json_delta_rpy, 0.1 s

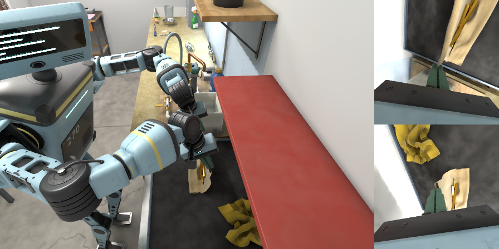R 627 -138 152, 41 7 -91, -90 -16 -41, 2. L 593 67 126, 42 7 -91, -89 -15 -42, 2. Base. Camera 590 -599 746, -6 74 -67, 100 9 0

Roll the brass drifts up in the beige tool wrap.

{"right": {"position": {"x": -1.4, "y": -0.4, "z": 1.1}, "grip": 0.00}, "left": {"position": {"x": -1.2, "y": 0.0, "z": 1.9}, "grip": 0.00}}
